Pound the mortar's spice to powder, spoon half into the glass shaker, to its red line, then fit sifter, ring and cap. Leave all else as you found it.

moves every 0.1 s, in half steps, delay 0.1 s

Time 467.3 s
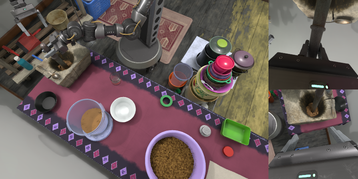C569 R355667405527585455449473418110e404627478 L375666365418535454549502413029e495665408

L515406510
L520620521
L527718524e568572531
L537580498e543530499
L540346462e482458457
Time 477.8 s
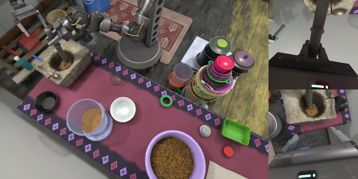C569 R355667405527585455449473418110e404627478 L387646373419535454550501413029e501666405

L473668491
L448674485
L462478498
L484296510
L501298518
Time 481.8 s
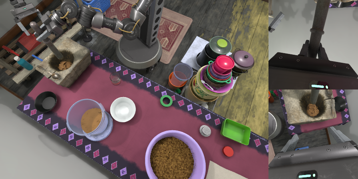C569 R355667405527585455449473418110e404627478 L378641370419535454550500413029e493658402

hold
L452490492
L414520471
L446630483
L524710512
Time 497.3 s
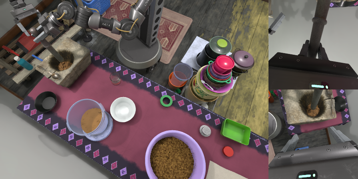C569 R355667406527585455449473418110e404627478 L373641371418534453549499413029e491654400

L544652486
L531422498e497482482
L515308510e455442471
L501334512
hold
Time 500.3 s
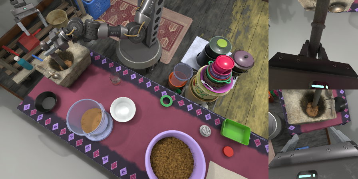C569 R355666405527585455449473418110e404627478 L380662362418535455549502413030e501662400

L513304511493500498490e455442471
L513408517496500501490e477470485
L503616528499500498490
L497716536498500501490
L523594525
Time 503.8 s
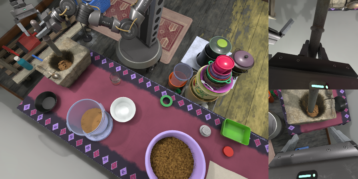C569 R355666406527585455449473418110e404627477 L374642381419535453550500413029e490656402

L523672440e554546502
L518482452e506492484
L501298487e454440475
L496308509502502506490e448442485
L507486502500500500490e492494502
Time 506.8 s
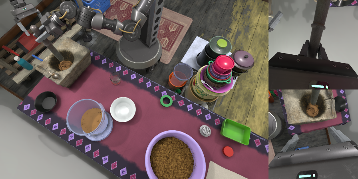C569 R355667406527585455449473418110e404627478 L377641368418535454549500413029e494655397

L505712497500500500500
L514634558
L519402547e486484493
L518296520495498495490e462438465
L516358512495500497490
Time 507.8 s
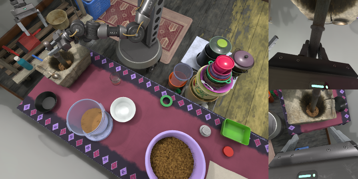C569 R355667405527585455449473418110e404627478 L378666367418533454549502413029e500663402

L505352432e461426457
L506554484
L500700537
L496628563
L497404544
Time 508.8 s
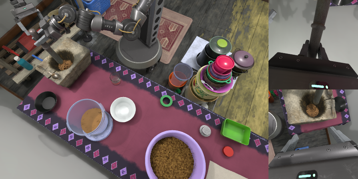C569 R355666406527585455449473418110e404627478 L376645365418534454549501413029e494656398

L497406459e472450472
L498300430e449408447
L497348435e458422459
L507554488
L512700538
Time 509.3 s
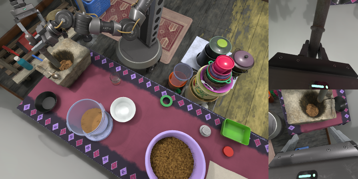C569 R355667405527585455449473418110e404627478 L374642357419535454549500413029e492651395

L520628561
L521402540
L520290513494498500490e465440468
L516354514494500502490
L516556523497500497490
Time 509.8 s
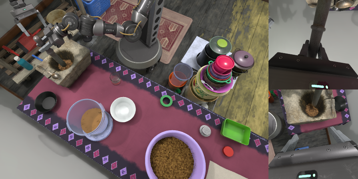C569 R355667405527585455449473418110e404627478 L376645363418534454549501413029e495656398

L509712527500500500500
L506640500500500500500
L502406460e474456472
L502296429e446408444
L500352438
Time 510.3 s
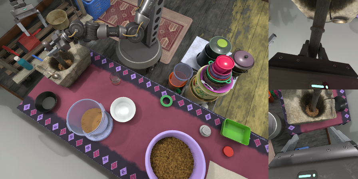C569 R355667405527585455449473418110e404627478 L378660363419536454549501413029e499660399

L503552487
L502700539
L502628562
L502402545
L499286519496498499490e447430471
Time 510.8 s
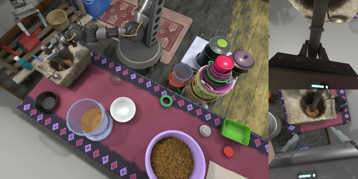C569 R355667405527585455449473418110e404627478 L377667362418535455549502413031e499662402

L500350516496500501490
L503560526499500496490
L500716529500500500490
L513644503499500498500
L529404461e498468468
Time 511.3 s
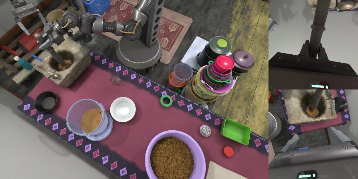C569 R355666406527585455449473418110e404627478 L375659367419535454550501413029e496660401

L540296431e480430439
L535348437e486446456
L519552485
R503500505 L493698535
L489628561
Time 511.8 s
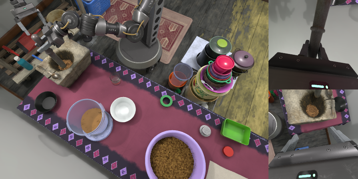C569 R355666406527585455449473418110e404627478 L381645356418535453550500413029e498655395

L500406546
L511284518493500498490
L515350517496500501490e463452479
L509560527499500498490
L493714527500500500490
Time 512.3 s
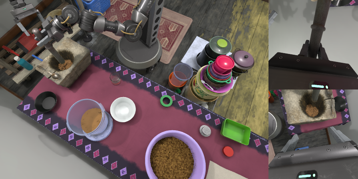C569 R355666406527585455449473418110e404626478 L380641365418535454549501413029e496657398

L480646503
L469402463
L466294435
L468344442497500503500e431406465
L493554489e492498502
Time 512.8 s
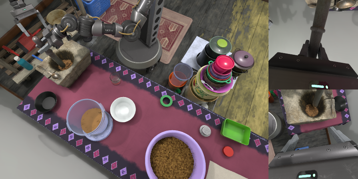C569 R354667405527585455449473418110e404627478 L373646360418535454549501413029e492654398

L516704535e538572540
L526632557e535564536
L518400545e487486497
L508282523494500502490e455438473
L504354522496500501490e462452483
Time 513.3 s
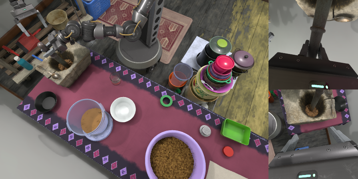C569 R355667405527585455449473418110e404627478 L374659363419536454550502413030e495659401

L507564525499500496490
L509718527
L518642522
L521396517
L517282510e457438470
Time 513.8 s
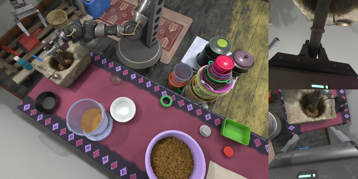C569 R355667405527585455449473418110e404627478 L375668368419535454549500413029e498663403

L511344511
hold
L500492500499500504500
hold
hold
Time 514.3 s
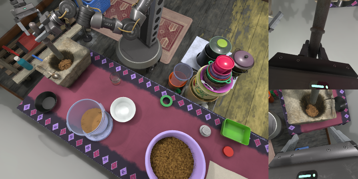C569 R355667405527585455449473418110e404627478 L377641369419535453550500413029e493656399

L456490491
L418516479
L451628488
L526712514
L561574519e552550503
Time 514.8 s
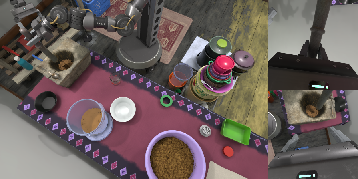C569 R355667406527585455449473418110e404627478 L365648366418533454549501413029e486651402

L544346509e494468471
L519288501
L512414505
L517622510
L523718510
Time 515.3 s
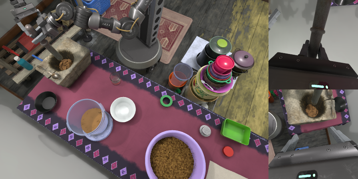C569 R355666406527585455449473418110e404627478 L374641368419535454549500413029e491654400

L506582531
L469344556e430442502
L449294574e404416497
L457404565
L500612516
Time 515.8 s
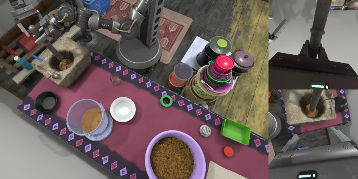C569 R355667405527585455449473418110e404626477 L370643375418534454550500413029e488654403

L541702466
L557576458e550532487
L534348489e488462470
L512284515e458442474
L511402520e479474491
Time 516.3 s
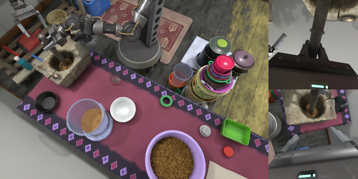C569 R355667404527585456449473418110e404627477 L374655372419535454550500413029e494659402

L517614502e536538509
L526718481e561566521
L534594503e536536509
L526354549e474472488
L515288581e449452487
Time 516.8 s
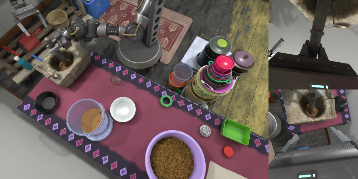C569 R355667404527585455449473418110e404627478 L378668372419535453550499413029e500664403

L513388573
L504586514
L494702448
L495594433e518510497
L496366470e459450478
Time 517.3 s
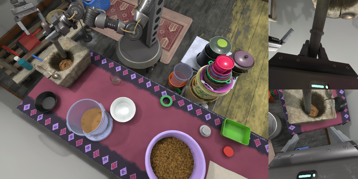C569 R355666406527585455449473418110e404627478 L379661380419535453550500413029e499663403

L494278508e438432477
L502376514
L501594496
L498722469
L526638472
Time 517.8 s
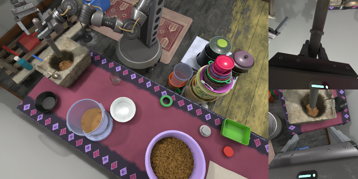C569 R355666407527585454449472418110e404627478 L377646376418534454549501413029e495658400

L552416501e520494474
L569286527e499470465
L574328528e501482479
L557458518
L503616495
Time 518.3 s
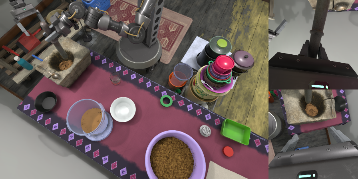C569 R355666406527585455449473418110e404627477 L388642375419535454549500413029e502661398

L456708475
L454586477
L479358491
L502272499e433432473
L511358503
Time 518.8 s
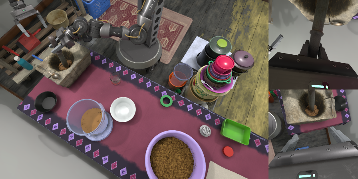C569 R354668405527585455449473418110e404627478 L382659370419535454550500413029e503663399

L497572497
L476716486
L495648474
L530406467498500501500e498472469
L556280460
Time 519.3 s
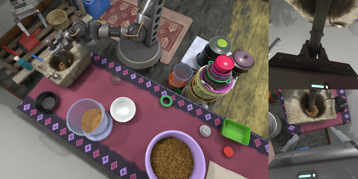C569 R354667405527585455449473418110e404627478 L380669368418534454550501413029e503664401

L561332465497500503500
L528520490
L477668516
L454676537
L472474534
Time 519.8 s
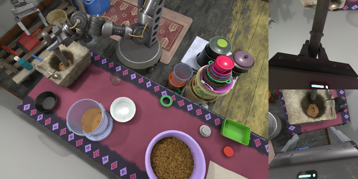C569 R356666406527585455449472418110e404627478 L386656363418535454549501413029e505662396

L497294521e438438477
L512298515
L509466518
L486664518
L474698503
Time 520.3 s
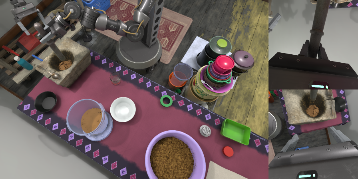C569 R356666406527585455449472418110e404627478 L383642369419535454549500413029e498658397

L477510467
L479302437e435410457
L488300431
L496460464
L504658515
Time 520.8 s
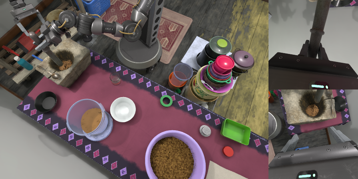C569 R355666405527585455449473418110e404626478 L376642359418534454549500413029e494652395

L508684552
L508498552
L503304526e454444477
L502304514
L503472520
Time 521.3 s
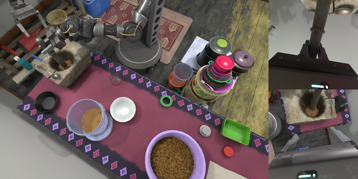C569 R354667405527585455449473418110e404627478 L375649364419535454550500413029e495656398

L500668525
L507698525
L514506523e503506505
L514296515e460442474
L514302513
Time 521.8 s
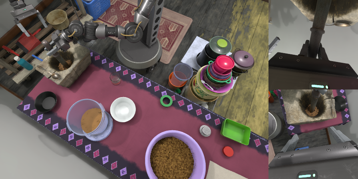C569 R354668405527585455449473418110e404627478 L376665368419535454549500413029e498662401

L511418511
L503490503
hold
hold
L507522511497500503500
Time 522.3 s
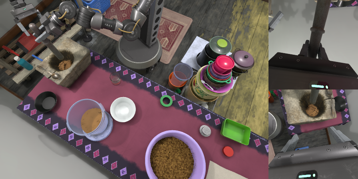C569 R355667405527585455449473418110e404627478 L377641369419535454550500413029e494655398

L510554516495500505500
L511586511497500505500
L510584506498500507500
L508574506497500505500
L509560512
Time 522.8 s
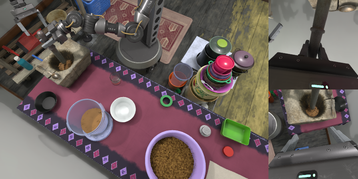C569 R355667405527585455449473418110e404627478 L377655370417530453549501413029e499660399

L507536512
L507526511500500500500
L505510505
hold
hold
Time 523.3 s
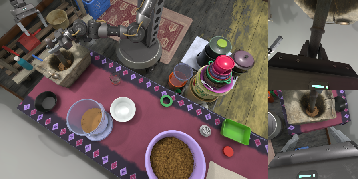C569 R355667405527585455449473418110e404627478 L378667371417528453549500413029e502664402

hold
hold
L503488505501500498508
L505480505
L505472505503500495500
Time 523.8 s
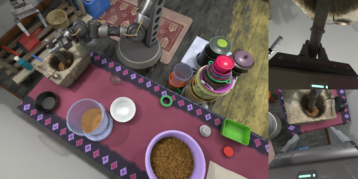C569 R355667405527585455449473418110e404627478 L378667371417529453549500413029e502664402

L505474505
L503478505503500495500e485484492
L503486505
L502498501
L505496503501500498500
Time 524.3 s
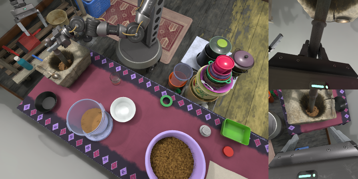C569 R355667405527585455449473418110e404627478 L378663371418533453550500413029e500662400

hold
hold
hold
hold
hold
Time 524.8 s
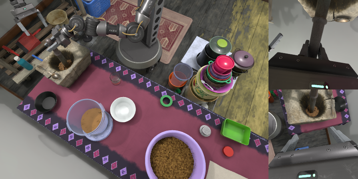C569 R355667405527585455449473418110e404627478 L378662371418534454549500413029e500662400

hold
L503500503
hold
hold
hold
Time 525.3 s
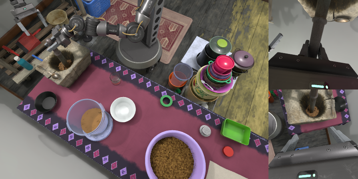C569 R355667405527585455449473418110e404627478 L378662371418534453550500413029e500662400

hold
L496494499500500500490
L491488498498502501500
L496488509493508504500
L509494525488518507500
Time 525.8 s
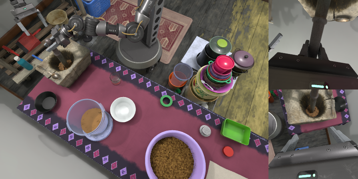C569 R355667405527585455449473418110e404627478 L377662370418535454549500413029e499661400

L516490537484536510500
L520490542482552509500
L520492542479560506500e545478451
L520496544478562502500e533464446
L521498546477562500500e521454447
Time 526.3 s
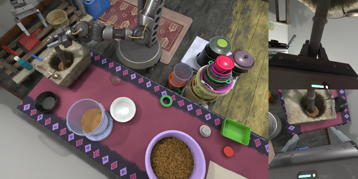C569 R355666405527585455449473418110e404627478 L380661378406525478520490402029e509662394

L521500546475560500500e507450450
L523502546475560498500
L525506545474560495500
L525508541473560493500
L528512542471560491500
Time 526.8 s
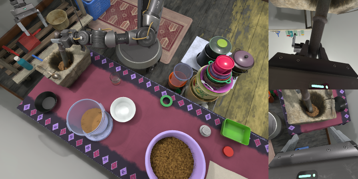C569 R355667405527585455449473418110e404627478 L385663389406526523470472409029e513651382

L527514540470558489500
L529516538470556489500
L528518534470556487500
L529520532467554486500
L527522530467550486500
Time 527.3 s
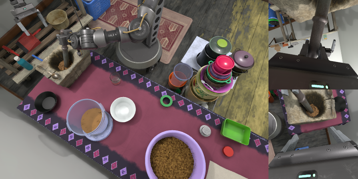C569 R355666405527585455449473418110e404627478 L391668398429542557429457444029e502633377

L526522526468542488500
L525522522471532491500
L524522519474520497500
L522518519476510502500
L520512521475504509500
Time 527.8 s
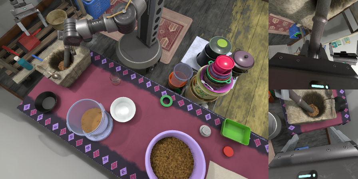C569 R355667406527585455449473418110e404627478 L396674404453562563413454481029e490619379

L519506526475502513500
L521502532476500517500
L524502537474500517500
L525504539474500519500
L525510539472502520500
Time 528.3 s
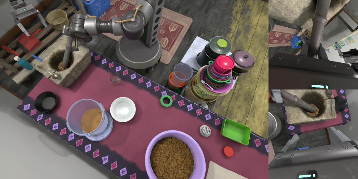C569 R355667405527585455449473418110e404627478 L400677409446568550419442493029e501624374

L522516537472502518500
L522518537472502518500
L522522536472500518500
L519526534472500520500
L519528532472500520500
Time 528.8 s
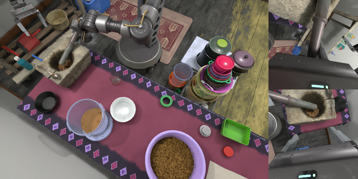C569 R355667405527585455449473418110e404627477 L404682415435569532430429510029e509631373

L518528528474502517500e515534510
L514528523475500515500e513532511
L511530520477500514500e512532513
L509528518479500514500
L504522515482494511500
